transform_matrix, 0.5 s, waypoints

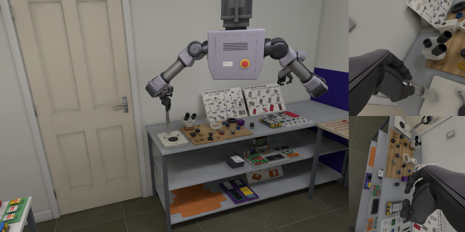R 458 -353 1212, 34 -25 -91, 11 97 -22, 4, tips 15 33 108, 22 60 109, 5 44 74, -11 40 66, -27 38 59. L 420 524 1012, -1 2 -100, -100 7 1, 15, tips 16 -31 124, 22 -59 124, 5 -63 125, -12 -41 57, -28 -39 52. Base. Camera -1480 -13 1639, 92 23 -33, 23 -97 -5
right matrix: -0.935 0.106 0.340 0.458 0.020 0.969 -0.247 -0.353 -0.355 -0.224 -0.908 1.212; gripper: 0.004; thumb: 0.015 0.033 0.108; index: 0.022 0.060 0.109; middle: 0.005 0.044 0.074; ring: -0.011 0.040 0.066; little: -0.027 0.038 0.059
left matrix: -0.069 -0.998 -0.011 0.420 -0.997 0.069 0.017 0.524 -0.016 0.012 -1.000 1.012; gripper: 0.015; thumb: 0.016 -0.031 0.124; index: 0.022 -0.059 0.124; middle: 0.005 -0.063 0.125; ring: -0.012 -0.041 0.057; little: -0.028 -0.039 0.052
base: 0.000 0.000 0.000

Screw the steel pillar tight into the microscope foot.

right matrix: -0.934 0.106 0.340 0.458 0.019 0.969 -0.248 -0.353 -0.356 -0.225 -0.907 1.212; thumb: 0.015 0.032 0.109; index: 0.022 0.061 0.109; ring: -0.012 0.040 0.065
left matrix: -0.821 -0.571 -0.007 0.417 -0.571 0.821 0.008 0.527 0.001 0.010 -1.000 1.011; gripper: 0.000; thumb: 0.016 -0.054 0.116; index: 0.021 -0.052 0.122; middle: 0.005 -0.051 0.120; ring: -0.012 -0.043 0.056; little: -0.028 -0.040 0.051
